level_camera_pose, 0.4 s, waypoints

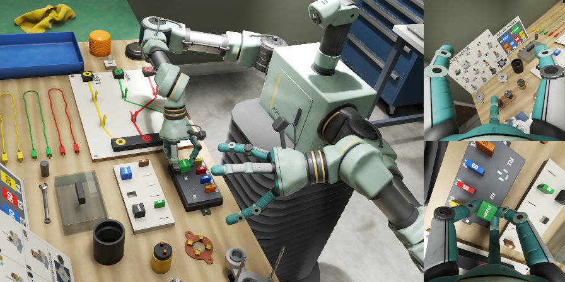R 49 908 935, 18 94 -28, -93 7 -37, 15, tips 0 -35 146, 5 3 145, -5 3 145. L 122 603 598, -94 35 1, -1 -6 100, 142, tips 0 82 147, 71 -41 147, -71 -41 147. Base. Camera 971, 10 65 75, 99 -16 0
R512727484518594472407507463015t500500500i500500500m500500500 L530651399406535501499494600142t500500500i500500500m500500500 B500500500

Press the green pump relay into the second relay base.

R512732484518595473407507463030t500531487i467481466m533481466
